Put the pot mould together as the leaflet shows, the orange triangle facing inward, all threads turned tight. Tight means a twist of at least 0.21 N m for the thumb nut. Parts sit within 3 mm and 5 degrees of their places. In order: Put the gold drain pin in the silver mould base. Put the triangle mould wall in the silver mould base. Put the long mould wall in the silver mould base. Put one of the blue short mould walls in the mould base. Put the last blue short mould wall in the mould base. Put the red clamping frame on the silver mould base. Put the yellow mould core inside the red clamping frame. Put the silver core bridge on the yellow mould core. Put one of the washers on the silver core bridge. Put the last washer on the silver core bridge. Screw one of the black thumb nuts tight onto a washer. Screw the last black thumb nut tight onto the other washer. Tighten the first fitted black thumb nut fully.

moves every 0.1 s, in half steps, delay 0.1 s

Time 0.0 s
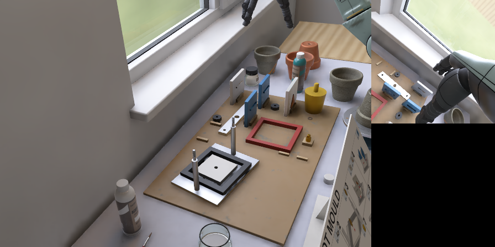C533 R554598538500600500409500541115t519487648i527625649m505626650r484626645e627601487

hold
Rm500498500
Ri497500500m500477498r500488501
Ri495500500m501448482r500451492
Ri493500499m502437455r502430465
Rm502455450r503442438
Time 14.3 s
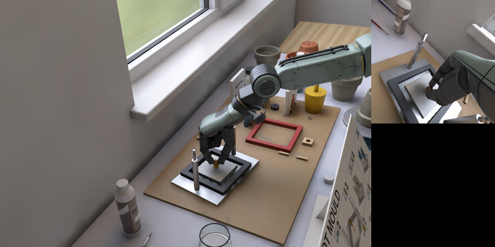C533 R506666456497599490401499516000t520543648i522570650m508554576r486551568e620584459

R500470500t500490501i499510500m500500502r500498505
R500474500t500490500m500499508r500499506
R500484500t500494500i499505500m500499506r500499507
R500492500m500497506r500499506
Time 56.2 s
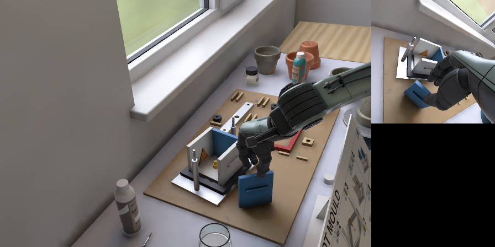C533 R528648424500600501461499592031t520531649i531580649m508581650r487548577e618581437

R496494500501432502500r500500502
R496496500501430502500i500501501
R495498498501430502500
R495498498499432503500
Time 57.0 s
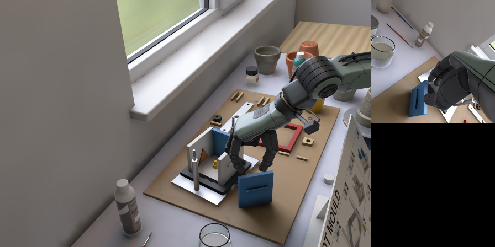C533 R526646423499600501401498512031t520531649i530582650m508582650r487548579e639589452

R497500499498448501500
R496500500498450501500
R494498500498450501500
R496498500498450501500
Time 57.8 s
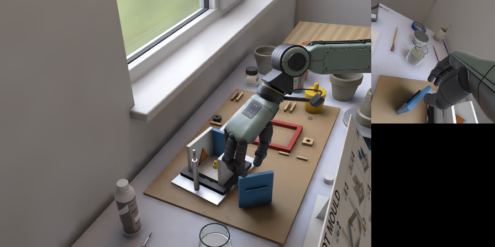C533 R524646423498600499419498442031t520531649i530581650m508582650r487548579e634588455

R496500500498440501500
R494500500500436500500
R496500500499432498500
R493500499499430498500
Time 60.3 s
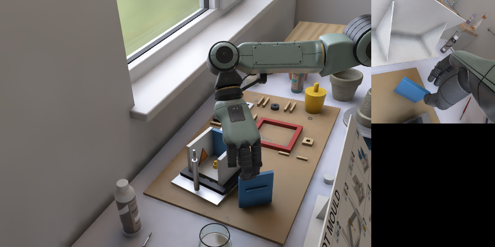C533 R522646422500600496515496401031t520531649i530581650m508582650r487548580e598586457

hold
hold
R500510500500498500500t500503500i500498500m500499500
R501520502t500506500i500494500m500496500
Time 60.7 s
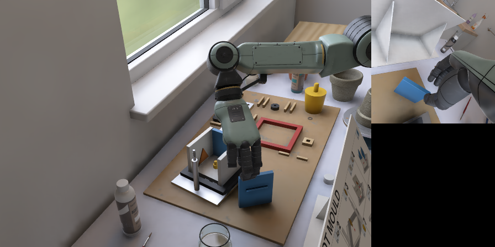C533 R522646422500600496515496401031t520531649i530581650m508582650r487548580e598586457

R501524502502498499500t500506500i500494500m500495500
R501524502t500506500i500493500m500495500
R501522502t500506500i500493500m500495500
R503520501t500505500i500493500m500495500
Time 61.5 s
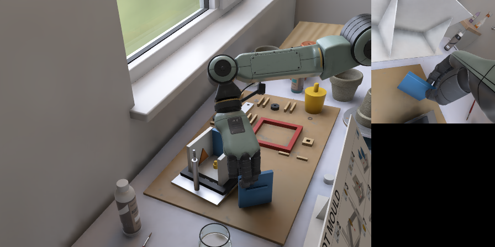C533 R522654423501600497517497401009t520542649i531569650m508571650r487548580e596585456

R500506500t501520494i498489497m499494497r500500496
Rt502524491i498488495m499492495
R501506502t502521492m499492496r500500496
R500508500t502519493i498489496r500500497
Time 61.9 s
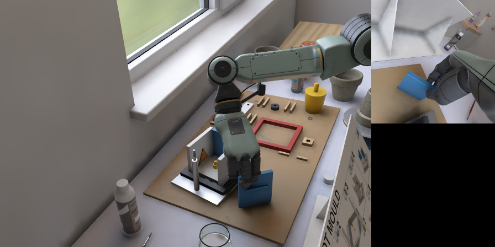C533 R522655423501600497517497401006t519544648i531568650m508570649r487549576e596585457

Rt502518494m500492497r500500497
R500508500r500501497
R501510502t503519494r500501497
hold
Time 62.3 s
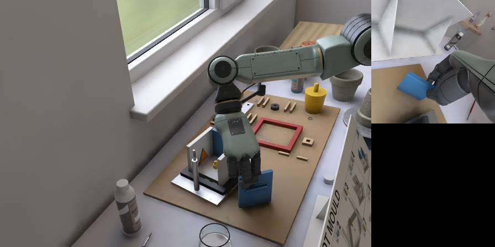C533 R522655423501600497517497401007t519544648i531568650m508570649r487549572e596585457

R502500499t503518494r500501497
R502484499t502517494
R500454500m499493496r500501498
R498424501t502516495i497490497m499493497r500502499
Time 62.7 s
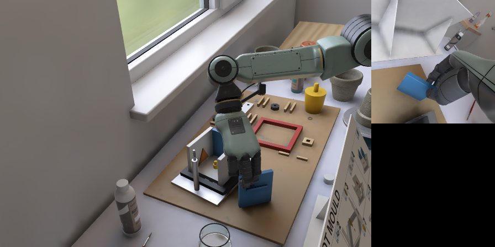C533 R522653423501600497517497401007t519544648i531568650m508570649r487550569e597586457

R494406507500504500500t503515495m499494497
R486402514499512498500
R469408526499524498500
R453420539499536498500i499490496
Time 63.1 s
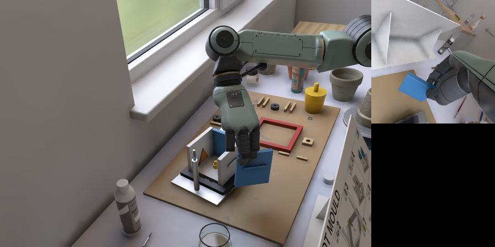C533 R521635424500600497513497401007t519543648i530569651m508570649r487552568e597586457

R440442553500546500500
R433464562500554500500
R428484567500560500500
R428502567500560500500
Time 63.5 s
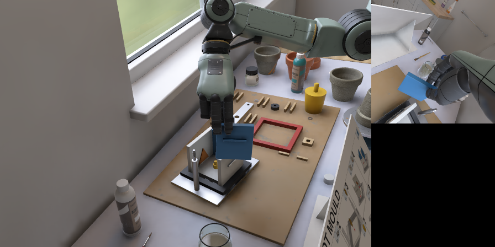C533 R508622435500600497479497402007t519543649i531568650m508570649r487552568e594584462

R437514556501552502500
R450518547501540502500
R467516531501526502500
R481514517502516504500
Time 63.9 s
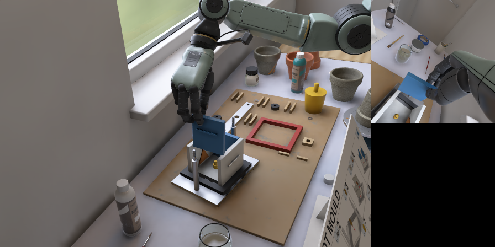C533 R494624449499600497442497419007t520543649i531568650m508570649r487552568e592582467

R493508505
R500504500503502501500
R500500500
hold
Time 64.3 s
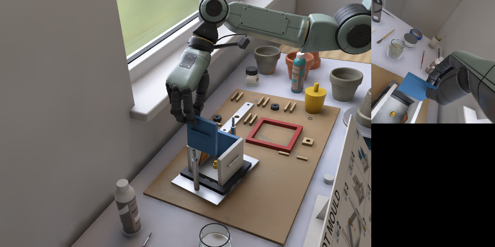C533 R492626450498600498438497422007t520543649i531568650m508570649r487552568e593582467

hold
R503498501496506495500
R503496503494512492500
R501498502497508493500
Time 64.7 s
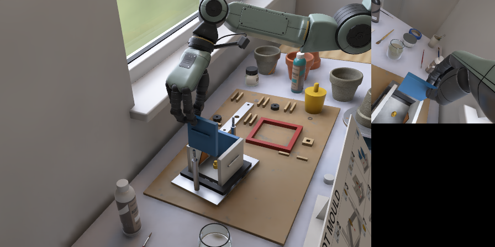C533 R493626450500600496435497424007t520543649i531568650m508570649r487552568e593582467

R500502500
R502512499
R502522499
R500538500
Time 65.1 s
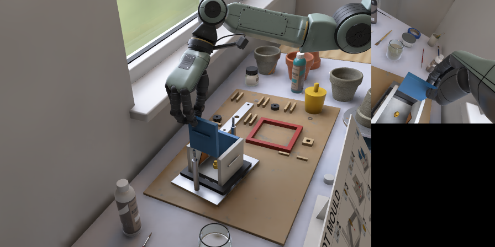C533 R493627450503600495433498425007t520543649i531568650m508570649r487552568e592582467

R500554500
R500568500i497489496m500495498
R500570500
R500560500
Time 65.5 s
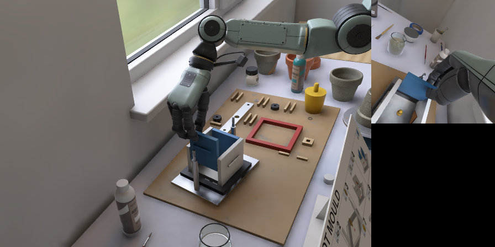C533 R493642450503600495433498425007t519543649i530569650m508570649r487552568e593582467

R501546502
R501532502
R502524499
R502518499
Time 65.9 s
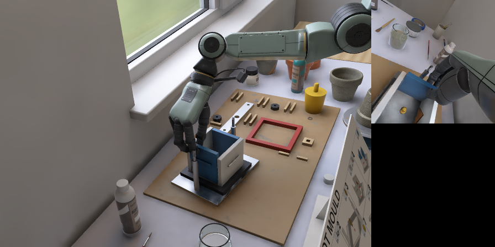C533 R493649450502600495433498425007t519544648i530569650m508570649r487552568e592582467

R503524501
R503524501t503516495m500494498
Rt502517494i499490496m500493497
Rt502518494i499489496
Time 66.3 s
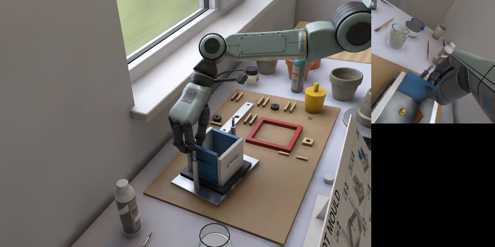C533 R492650450501600495433497426006t520544648i531569650m508570649r487552568e591581467

hold
R505520502499500498500t502519493m499492497
R505510502498500501500i497488496
R503500501497498503500
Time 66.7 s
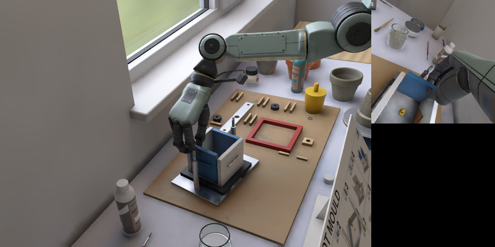C533 R492650450501600494433496426006t520545648i531569650m508571649r487552568e592582467

R503496501495498504500
R503494503
R503494503496500502500
Rt502518494i498489496
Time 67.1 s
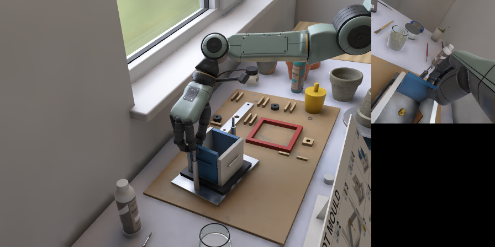C533 R492649450499600492434493425007t519544648i531569650m508571649r487552568e594583468

hold
hold
R500500500499502498500
R502500499497504499500t502517494
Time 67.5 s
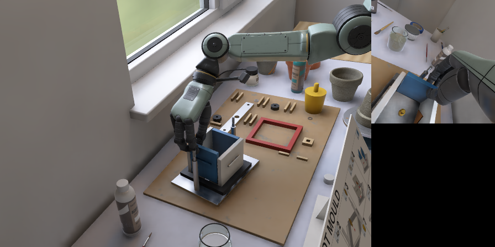C533 R493649450499600491434492425007t519544648i531569650m508571649r487552568e594583468

R502504499i498490496m500493497
R502512499
R500514500
R500512500
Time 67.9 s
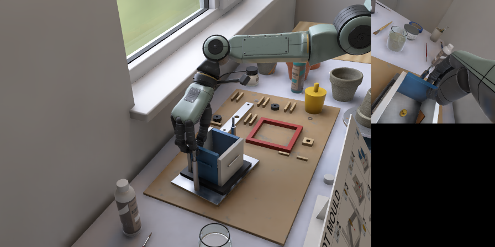C533 R493651450499599490433492427007t519544648i531569650m509571649r487552568e594583468

R500510500
R501508502
hold
hold
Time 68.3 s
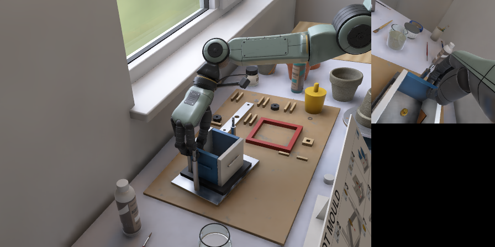C533 R493652450499600490433492427007t519544648i531569650m509571649r487552568e594583468

hold
Rt502513496i499492498m499494498
Rt501504499i500497499m500498499
R500500500t500499500i499500500m500501500
R500498500i499501500
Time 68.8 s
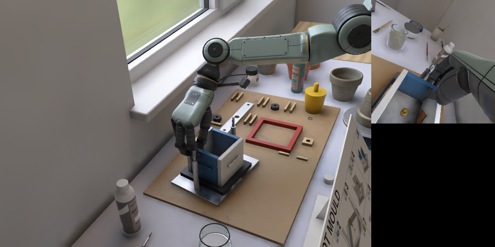C533 R493652450499600490433492427008t520543648i532569651m509571649r487552568e594583468

R500486500m500501500
R500470500t500500499i500501500m500501500
R500446500t500498500i500503500m500503500
R502428499t500493500i500508499m500506500r500498503
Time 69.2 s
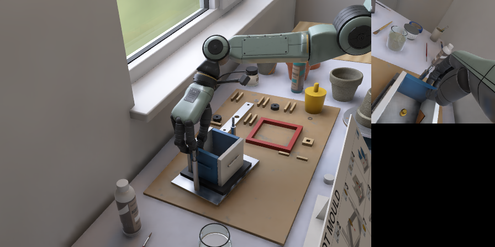C533 R493649450499600490433492427011t519542648i531571651m509573650r487552568e595584468

R509428505i500507499r500497507
R520438518499498498500m500502500r500497508
R543456536501494497500i500501500r500499507
R565474553501492497500r500499505
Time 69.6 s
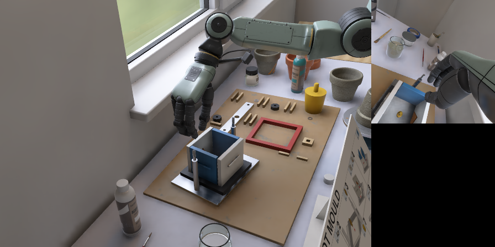C533 R495634452498600490433492426024t519535648i531578650m509578650r487549574e597585469

R580490562501492497500i500499500
R584502567500492496500
R584514567502490495500r500500501
R583522565502490495500
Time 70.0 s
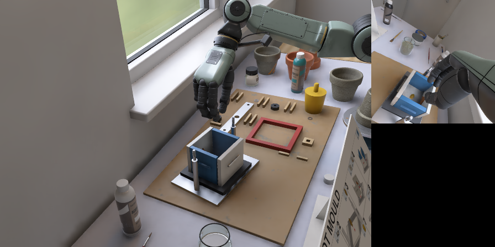C533 R511631465500600491437493423024t519535648i531578650m509578649r487548579e608591473

R583526565502490495500
R581530566500490496500
R581536564500492496500
R580540562503492497500
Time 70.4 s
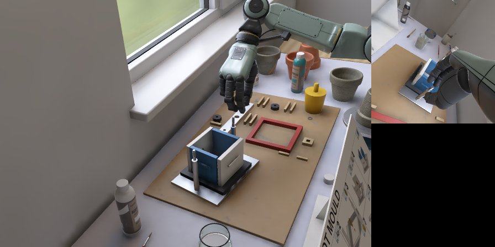C533 R532637481502600492443495418023t519535648i531577650m509578649r487548580e621597476

R577546561503492497500
R574554558503492497500
R567564552503492497500
R557570544503494497500
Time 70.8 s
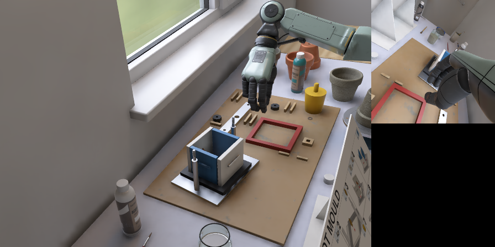C533 R546646492503600494447497415023t519535648i531577650m509578649r487548580e627599477

R536570529501496497500
R516564513501498497500
R504548505
R500530500
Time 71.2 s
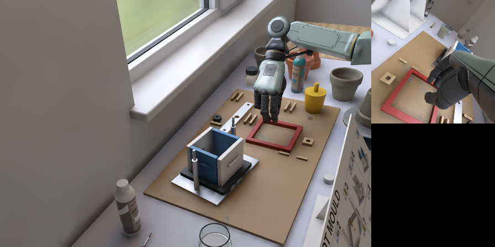C533 R555662499506600494450498414023t519535648i531577650m509578649r487548580e630599478

R500514500
hold
hold
hold
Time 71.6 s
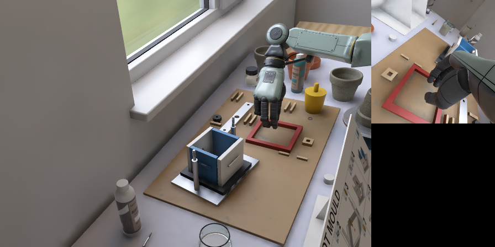C533 R555665499506600495450498414023t519535648i531577650m509578649r487548580e630599478

Ri500501500
Rt500490502i501513501m500505501r500500501
Rt500467502i501540497m499520501r499501514
Rt499442492i499561486m498554492r497528546
Rt498438480i498559478m497566480r495582550
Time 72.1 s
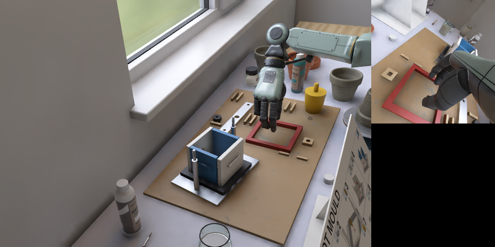C533 R555665499506600495450498414089t519502650i532618647m508603650r485551601e630599478

Rt499458480i496535481r497601524
Rt500478483i497517488r500574495
Rt502491491i498506495m499510493r502527490
Rr501511494
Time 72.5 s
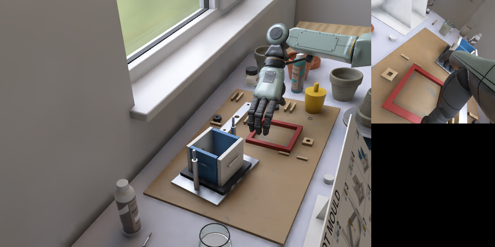C533 R555665499506600495450498414115t518458628i528654627m506651631r483649627e630599478

Rt501499498
R500504500t500502501i500497503m500497503r500501501
R500516500t500506505i500493507m500492507r500493506
R500528500t500509509i500490509m500490509r500490509
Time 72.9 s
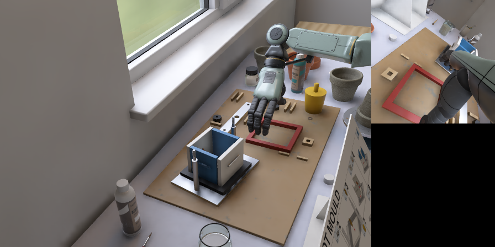C533 R555666499506600495450498414115t519458627i527654628m505653630r484654625e630599478

R498534501t500511509i500492507m500495504r500492507
R501536502t500504504i500494505m500495504r500495504
R501534502t500502502i500495504m500496504r500496503
R500528500
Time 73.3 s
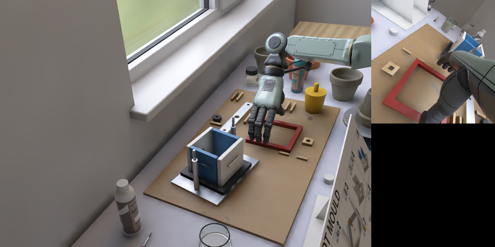C533 R555673499506600495450498414115t519467636i527644637m505645637r484645633e629599479

R500520500t500502501
R500514500t500502501
R500506500t500501500m500499500
Rt500498499i500501499m500500499
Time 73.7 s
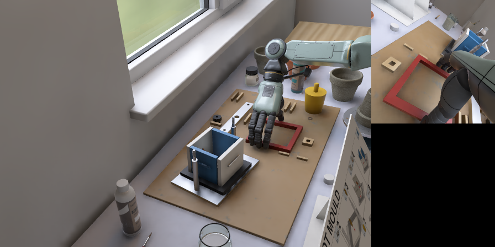C533 R555677499506600495450498414115t519470637i527641639m505642640r484642635e628598480

Rt500501500i500500499m500499500
Rm500501500
Rt500502501i500498502m500498502r500498502
Rt500504503i500495505m500495504r500495504
Rt500505504i500491507
Rt500504503i500494504m500495504r500494504
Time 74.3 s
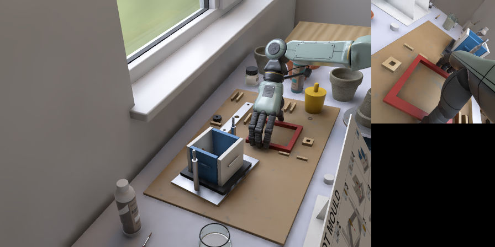C533 R555677499505600495450498414115t519473639i527638642m505639642r484639638e628598480

Rt500502501i500498500m500494504r500495503
Rt500502500i500493503m500497500r500494504
Rt500510503i500488505m500495500r500498501
Rt501519506i500483506m500493501r500496501
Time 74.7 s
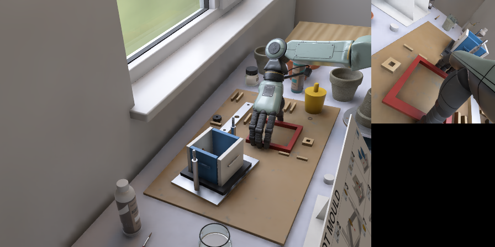C533 R555677499505600494450498414115t519475641i527636643m505637644r484635641e628598480

R501498502t501520506i500483505m500494501r500495502
R503486501t500522506i499481506m500492502r500496501
R500466500
R495436498503504501500t498521506i500483506
